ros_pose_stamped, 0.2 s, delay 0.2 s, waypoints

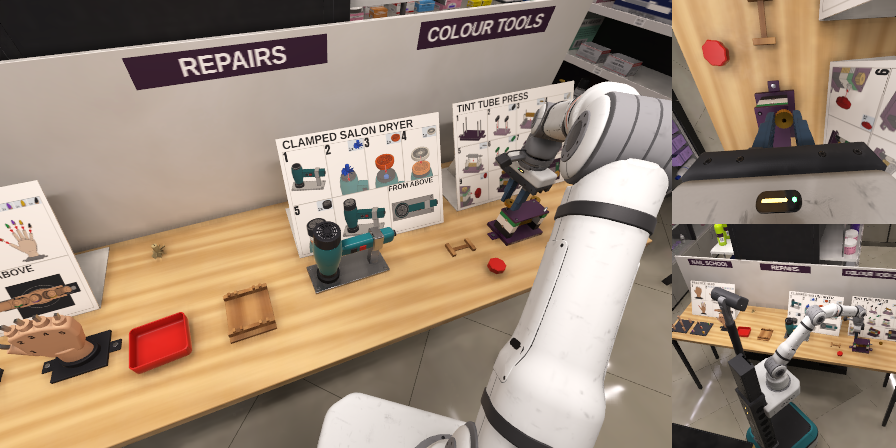R 690 -119 106, 0 -1 -100, 82 57 0, 25. Base. Camera 1 170 669, 65 17 -74, 25 -97 0
pose: {position: {x: 0.6897, y: -0.1191, z: 0.1060}, orientation: {x: 0.466, y: 0.885, z: -0.003, w: 0.001}}
gripper: {position: 0.0251}
base: {forward: 0.0000, left: 0.0000, turn_left: 0.000}

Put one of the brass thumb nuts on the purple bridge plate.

pose: {position: {x: 0.6894, y: -0.1186, z: 0.1053}, orientation: {x: 0.466, y: 0.885, z: 0.002, w: 0.000}}
gripper: {position: 0.0140}
base: {forward: 0.0002, left: 0.0000, turn_left: 0.000}
